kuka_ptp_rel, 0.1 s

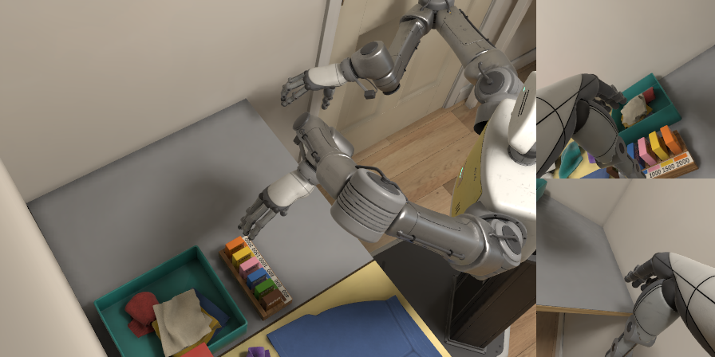R joints 47 71 -53 143 28 -67 70, 567 -186 121, 29 10 -95, 90 31 31, 104, tips 9 -10 133, 25 112 135, 6 112 136, -12 113 131. L joints 127 49 -119 113 -103 93 -45, 574 226 188, 20 28 -94, -55 -76 -34, 104, tips 9 10 133, 25 -112 135, 7 -113 135, -11 -113 132. Torso joints 577. Base. Camera 452 919 1504, 9 -52 -85, -96 -26 6

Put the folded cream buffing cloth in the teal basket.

R: PTP_REL {A1 -0.14, A2 0.11, A3 0.08, A4 0.19, A5 -0.26, A6 -0.01, A7 0.07}
L: PTP_REL {A1 0.46, A2 -0.54, A3 0.60, A4 1.81, A5 0.05, A6 0.23, A7 1.02}
